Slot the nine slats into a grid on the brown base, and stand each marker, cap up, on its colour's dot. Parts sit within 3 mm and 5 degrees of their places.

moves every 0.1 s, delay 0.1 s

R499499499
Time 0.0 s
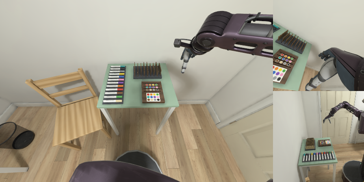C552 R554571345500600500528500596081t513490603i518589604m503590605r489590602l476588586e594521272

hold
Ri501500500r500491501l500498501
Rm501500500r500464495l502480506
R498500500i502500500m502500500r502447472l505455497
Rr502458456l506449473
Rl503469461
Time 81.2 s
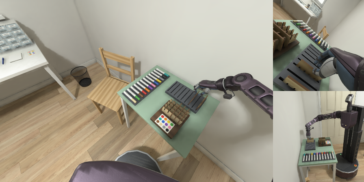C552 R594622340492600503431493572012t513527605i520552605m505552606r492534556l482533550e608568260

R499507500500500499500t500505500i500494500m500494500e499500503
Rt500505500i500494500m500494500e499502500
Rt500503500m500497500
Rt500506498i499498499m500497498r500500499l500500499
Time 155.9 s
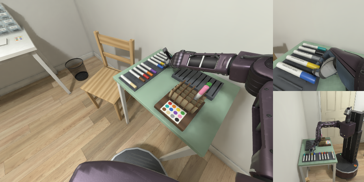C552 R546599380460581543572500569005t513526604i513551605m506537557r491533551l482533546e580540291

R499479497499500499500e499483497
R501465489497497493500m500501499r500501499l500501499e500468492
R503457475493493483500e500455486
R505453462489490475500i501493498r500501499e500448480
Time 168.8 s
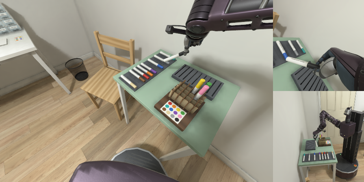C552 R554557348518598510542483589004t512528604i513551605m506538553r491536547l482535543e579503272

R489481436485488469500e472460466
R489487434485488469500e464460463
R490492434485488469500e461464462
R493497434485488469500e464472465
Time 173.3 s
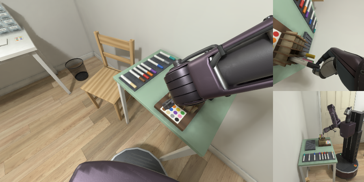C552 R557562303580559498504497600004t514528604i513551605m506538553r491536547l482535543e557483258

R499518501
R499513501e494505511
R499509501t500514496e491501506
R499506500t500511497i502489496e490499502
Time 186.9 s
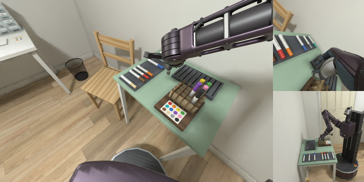C552 R536573338508599512546486588011t513523605i513556605m505537562r492534556l482533550e568498274

R478525531514513529500e507532524
R477527531515513529500e511542526
R478527530515513529500e519558527
R482530526513511525500e519562524
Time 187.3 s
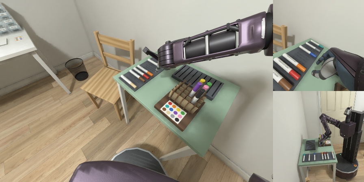C552 R527582351475592530565493576011t513523605i513556605m505537562r492534556l482533550e572510283

R488531518509508518500e513554518
R492525509506504510500e507538511
R495514503e505522505
hold
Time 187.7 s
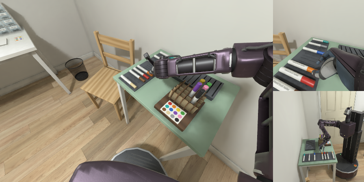C552 R523592357460581542572500569011t513523605i513556605m505537562r492534556l482533550e576530291

hold
R499500499
hold
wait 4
R499506499
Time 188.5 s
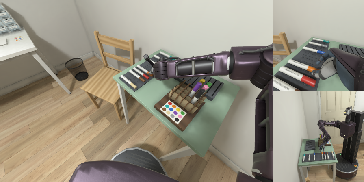C552 R522593357459581543572500569011t513523605i513556605m505537562r492534556l482533550e577533291

R499511499
R499515499
R499514499
R499509499
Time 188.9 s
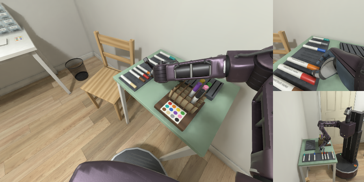C552 R522598357459581543572500569011t513523605i513556605m505537562r492534556l482533550e577536292

hold
hold
Rt500506500i500495500
hold
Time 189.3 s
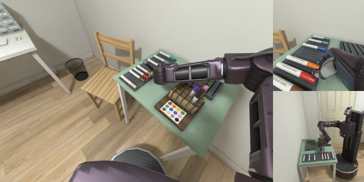C552 R522599357459581543572500569010t513523605i513555606m505537562r492534556l482533550e577537292

Rt499506500i500495500
Rt499504500i500499500
Rt500507498i501494498r500500499l500500499
Rt501512496i502488496m500500498r500500498l500500498
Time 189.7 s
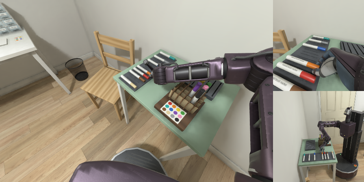C552 R522599357459581543572500569005t513527605i513552606m505537562r492534555l482533550e577537292

Rt501516494i503484494m500500497r500500497
Rt500511496i501489496l501500498
Rt500506498i501493498m500500497r500500498l501500498
Rr500500498
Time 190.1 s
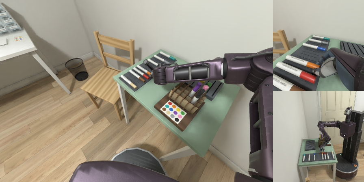C552 R522599357459581543572500569004t513528605i513552605m505537559r492534552l483533547e577537292

Ri501493498m500500497r500500498l500500498
Rr500500498
R499492499
R500479498499499499500m500500498r499501499l500501499
R504464494497497493500
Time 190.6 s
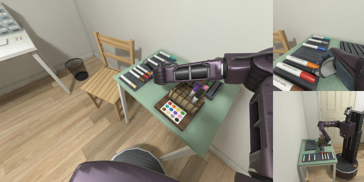C552 R522598357459581543572500569004t513528605i513552605m506537556r492534550l482533546e577536292

R509453486492493483500
R513448478489490475500t500508498i501492498r500501499l500501499
R516447474486488470500t501509497i502491497m500501499e491443476
R517450473486487469500t501511497i502489497r500501498l500501499e484440472
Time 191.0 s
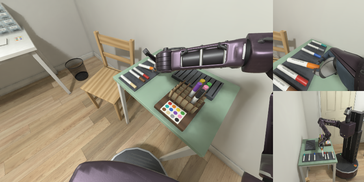C552 R526583353472590534567493574004t513528605i513552605m506537555r491535549l482534545e577523287

R517453473485486468500t501512496i502488496l500501499e476439468
R517458472485487468500t502513495i502487495m500500499e474447468
R517462472485487468500t502515495i502485494r500501499l500500499e473455469
R517467472485487468500e475463471
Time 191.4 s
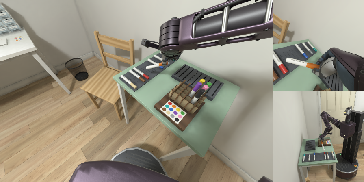C552 R535564341511599513545484588004t513528604i514551605m506538553r492536548l482535543e568497273

R517472473485487469500e479471475
R517478473485487469500e484479479
R517483473486487469500
R518486472486488469500
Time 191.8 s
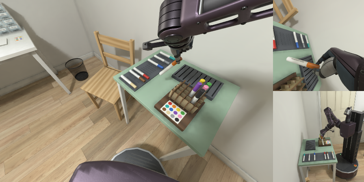C552 R542555332543590501526486596004t513528604i513551605m506538553r492536547l481535543e563490266

R520489473486488469500e489487483
R523495477488490475500e491489483
R526504485492493484500t501513496i502488496
R522508492497497493500t500508498i501493498
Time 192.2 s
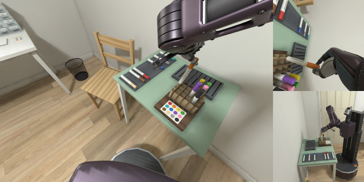C552 R551550322574567497507497600004t513528604i513551605m506538553r492536547l481535543e559485260

Rt501507498i501494498
R503502500500500499500m500500501r500499501l501500501
R499500500
hold
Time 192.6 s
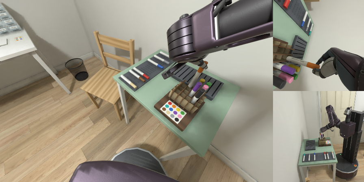C552 R557552320579562498504499600005t513528604i513552605m506538553r492536547l482535543e561485258

hold
R501500499
R502500499500500501500
R501502499
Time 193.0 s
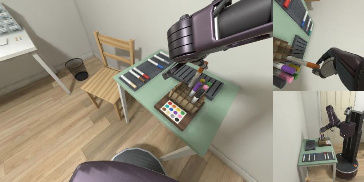C552 R557552320579562498504499600004t513528604i513552605m506538554r492535548l482535544e562485258

R500504499
R499506500
R499507500
R499507500
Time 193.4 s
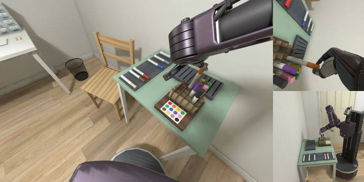C552 R558553320578562498504499600004t514528604i513552605m506538554r492535548l482535544e562485259

R499506500
R499506500
R499506500
R499507500
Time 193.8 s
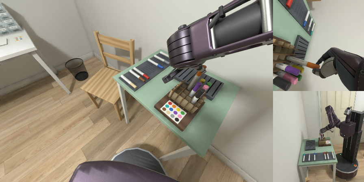C552 R558556320578562498504499600004t514528604i513552605m506538554r492535548l482535544e562486261

R499505500
hold
hold
hold
R498507500t500506498m500500501
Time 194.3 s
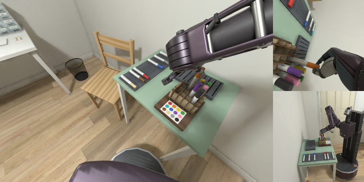C552 R558558320578562498504499600004t514528604i513552605m506538554r492535548l482535544e562487262

R498515500
R499521500499500500500
R499521500e494507514
R499518499
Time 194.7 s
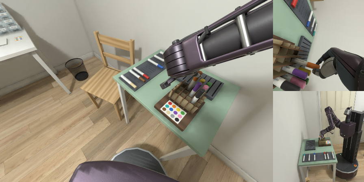C552 R558563320578562497504500600005t513527604i513552605m506538555r492535548l482535544e561488265

R498513499
R499509499
R500506500t500505499i501495499
R500504500t500502500i500498500
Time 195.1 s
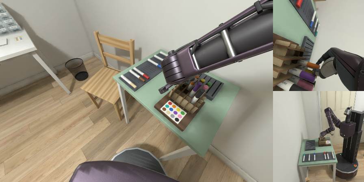C552 R558568319578562497504500600005t513527604i513552605m506538555r492535548l482535544e560490269

Rt500499500i500501500
Rt501497500i500503500
hold
Rt500498500
Rm500500502r500500502l500499502
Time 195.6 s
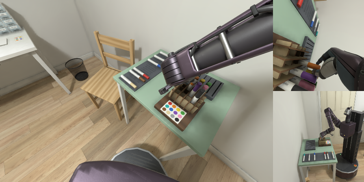C552 R558569319578562497504500600009t513524604i513555605m506538555r492535548l482535544e560491269

Rt499499500r500498503l500498503
Rm500498504r500499505l500499502
Rm500500503l501498503
Rt500499500m500500502r500500503
Rm500500502
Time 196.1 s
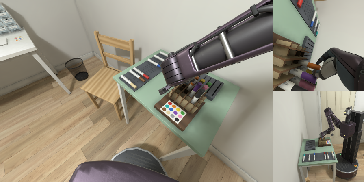C552 R558569319578562497504500600010t513524604i513555606m506536559r492534553l482533547e560491269

Rm499500502r500500502l500500501
Ri500501500
Rt500505500i500494500m500500502l500501502
Ri500494500
Rt500505500i500494500
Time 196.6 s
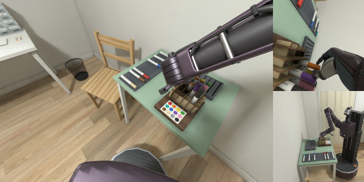C552 R558569320578562497504500600009t513524604i513555606m505537561r492534555l482532549e560491269

Rt500501499i500497499
Rt500507498i501492497m500500499r500500499l500500499
Rt501513496i502487495m500500497r500500497l500500498
Rt502516495i503485495
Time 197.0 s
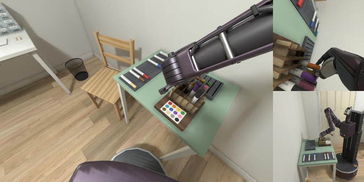C552 R558569319578562497504500600005t513526604i513550605m506537562r492534555l482533550e560491269

Rm500500497l501500498
R499496500m500500497r500500498l501501498
R499490500t501515495r500500498
R499482500m500500497r500500498l500500498
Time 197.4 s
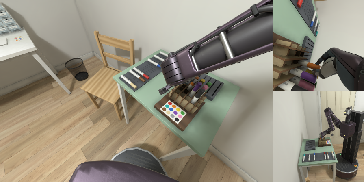C552 R558569320578562497504500600004t513527604i515550606m506537558r492534552l483533547e560491269

R499473499
R498475499i501485494m500500498r500500498l500500498
R498484499m500500498r500500498
R499495500
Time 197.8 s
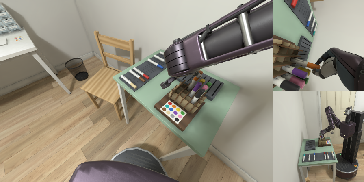C552 R558561319578563497504500600004t513527604i514550606m506537555r492534550l482533545e562488264

Rm500501498r500501498l500501498
hold
hold
hold
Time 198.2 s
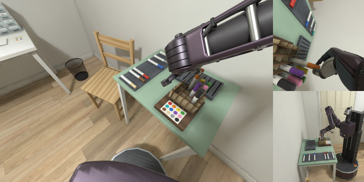C552 R558559319578563497504500600004t513527604i513550605m506538553r492535548l482534543e562487263

R499502501r499501499l500501500
R499505501
hold
hold
R500500500
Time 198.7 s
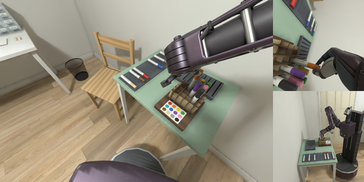C552 R558561320578562497504500600004t513527604i513550605m506538553r491536547l482535543e562488264

hold
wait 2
R498502500
R498505501
hold
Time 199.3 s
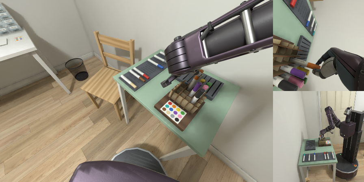C552 R558561320578563497504500600004t513527604i513550605m506538553r491536547l482535543e562488264

hold
hold
hold
R499508499e496501504
R499515499
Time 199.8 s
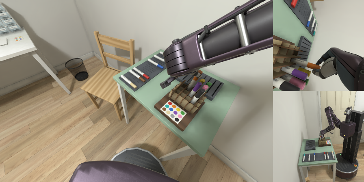C552 R558562320578562497504500600004t513527604i513550605m506538553r491536547l482535543e561489266

R499518499
R499514500
R499509500
R499506500t501511496i502489496
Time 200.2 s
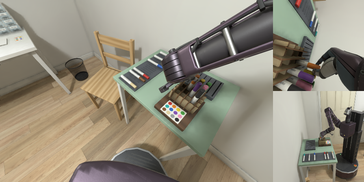C552 R558568320578562497504500600004t513527604i513550605m506538553r491536547l482535543e560491269

Rt500504499i500496499
Rt500499500i500501500
Rt501497500i500503500
Rt501496500i500504500
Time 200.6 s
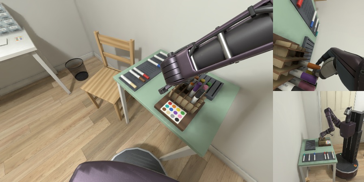C552 R558569320578562497504500600007t512525604i513551606m506538553r491536547l482535543e560491270

hold
Rt500499500i500503500m500499502r500500501l500499502
Rm500500504r500499503
Rm500498506r500498506l501498504
Rm500500503l500499503
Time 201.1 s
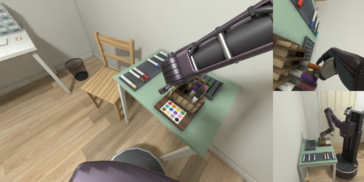C552 R558570320578562497504500600011t513522604i513556606m506537554r491535548l481535544e560491270

Rm500498504r500500503l500500503
Rm500499503r500501503l500500502
Rr500500502
hold
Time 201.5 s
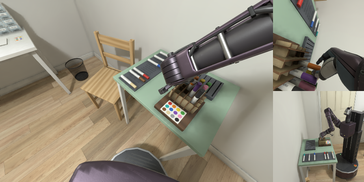C552 R558569320578562497504500600010t513523604i513556606m506535560r491534554l482534548e560491270

R497494501501501501500m500501501r500500501l501500501
R494482503501501502500r500500501
R492477513504504508500
R494483528508507517500m499501501l500499501
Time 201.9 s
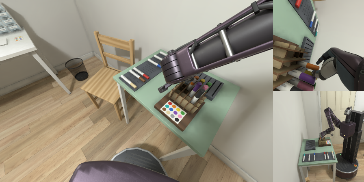C552 R557567320577563497505499600011t513523604i513556606m506536561r491534555l482533549e560490268

R497493541512511525500e520512506
R500499547513512529500e523517510
R500501548514512530500e522520513
R500504547514512530500e523524516
